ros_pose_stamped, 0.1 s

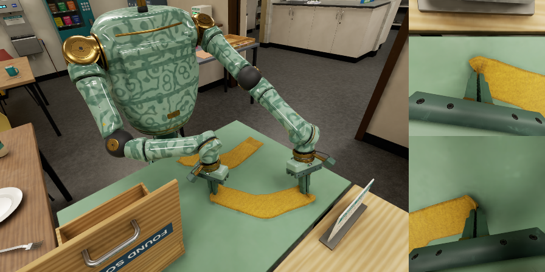R 456 -37 14, 5 1 -100, -92 -40 -6, 2. L 657 210 16, 29 -10 -95, -22 -97 4, 3. Base. Camera 889 -337 645, -68 44 -59, 59 81 -7
right_pose: {position: {x: 0.4559, y: -0.0371, z: 0.0139}, orientation: {x: -0.836, y: 0.549, z: -0.019, w: 0.020}}
right_gripper: {position: 0.0024}
left_pose: {position: {x: 0.6574, y: 0.2100, z: 0.0162}, orientation: {x: 0.982, y: -0.108, z: 0.153, w: 0.037}}
left_gripper: {position: 0.0034}
base: {forward: 0.0000, left: 0.0000, turn_left: 0.000}

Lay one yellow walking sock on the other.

right_pose: {position: {x: 0.4563, y: -0.0380, z: 0.0114}, orientation: {x: -0.836, y: 0.549, z: -0.019, w: 0.017}}
right_gripper: {position: 0.0000}
left_pose: {position: {x: 0.6570, y: 0.2102, z: 0.0136}, orientation: {x: 0.982, y: -0.108, z: 0.153, w: 0.037}}
left_gripper: {position: 0.0010}
